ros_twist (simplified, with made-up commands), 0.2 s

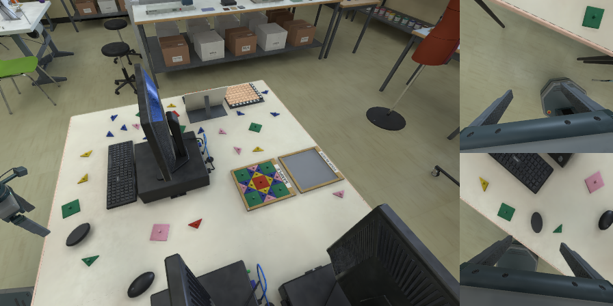R 639 -171 240, 0 0 -100, 0 -100 0, 128. L 480 278 193, 0 0 -100, 0 -100 0, 128. Base. Camera 846 -884 959, 50 42 -76, 64 -76 0

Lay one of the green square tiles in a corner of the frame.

right_twist: {linear: {x: 0.000, y: 0.000, z: 0.000}, angular: {x: 0.00, y: 0.00, z: 0.00}}
right_gripper: {position: 0.088}
left_twist: {linear: {x: 0.003, y: -0.002, z: 0.000}, angular: {x: 0.00, y: 0.00, z: 0.00}}
left_gripper: {position: 0.088}
cmd_vel: {linear: {x: 0.000, y: 0.000}, angular: {z: 0.00}}
